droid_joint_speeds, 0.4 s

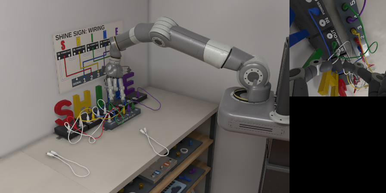R joints -4 66 -46 62 36 79 160, 780 -176 141, 16 14 -98, -70 72 -1, 23, tips 0 -25 158, 30 125 157, 0 22 160, -30 122 159. Torso joints 876. Base. Camera 57 1248 804, 31 -86 -40, -94 -34 -1

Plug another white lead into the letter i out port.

[-0.25, -0.36, 0.04, 0.09, -0.57, 0.38, -0.59, 0.85, 0.000, 0.003, -0.001, 0.000, 0.000, 0.000, 0.000, 0.000, 0.000, 0.000, 0.000, 0.000, 0.000, 0.000, 0.000, 0.000]
